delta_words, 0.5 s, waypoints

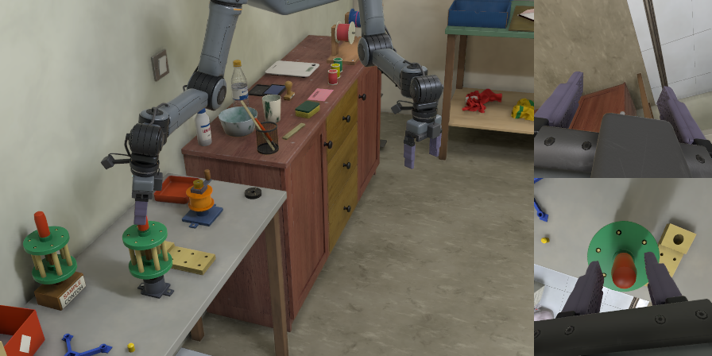R -376 843 1351, -24 97 2, -13 -5 99, 51. L 381 878 1614, 0 100 0, -80 0 -60, 94. Base. Camera 1092, -3 49 87, 100 7 0

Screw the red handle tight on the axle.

R right 1 down 2 ccw 9 tipright 14 close 29 L right 0 B500500500
